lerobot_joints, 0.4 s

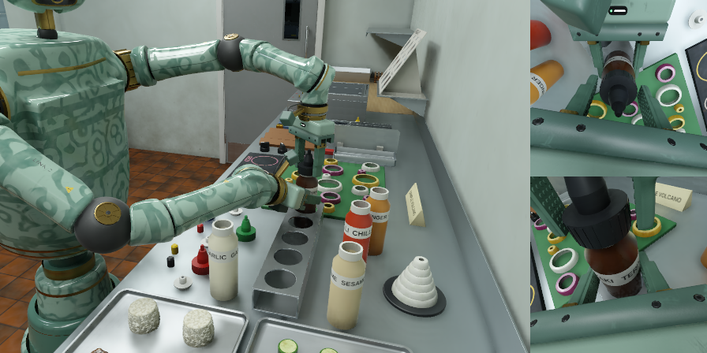R joints 62 4 -68 68 -128 31 -17, 601 154 967, 45 79 -40, 87 -50 0, 52. L joints 109 18 -108 61 138 -100 118, 600 152 1043, 0 0 -100, -73 68 0, 57. Torso joints 343. Base. Camera 716 -713 1387, -23 89 -39, 97 26 2
{"right_j1.pos": 62.4, "right_j2.pos": 4.4, "right_j3.pos": -67.8, "right_j4.pos": 68.4, "right_j5.pos": -128.0, "right_j6.pos": 31.1, "right_j7.pos": -16.8, "right_grip.pos": 48, "left_j1.pos": 108.7, "left_j2.pos": 18.4, "left_j3.pos": -108.4, "left_j4.pos": 61.1, "left_j5.pos": 138.1, "left_j6.pos": -100.2, "left_j7.pos": 117.6, "left_grip.pos": 52, "t1.pos": 343.2, "forward.pos": 0.0, "left.pos": 0.0, "turn_left.pos": 0.0}

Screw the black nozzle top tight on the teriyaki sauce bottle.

{"right_j1.pos": 62.5, "right_j2.pos": 4.3, "right_j3.pos": -67.8, "right_j4.pos": 68.1, "right_j5.pos": -127.4, "right_j6.pos": 31.0, "right_j7.pos": -17.3, "right_grip.pos": 43, "left_j1.pos": 108.6, "left_j2.pos": 18.4, "left_j3.pos": -108.4, "left_j4.pos": 60.9, "left_j5.pos": 138.0, "left_j6.pos": -100.1, "left_j7.pos": 117.6, "left_grip.pos": 37, "t1.pos": 343.1, "forward.pos": 0.2, "left.pos": -0.2, "turn_left.pos": 0.0}
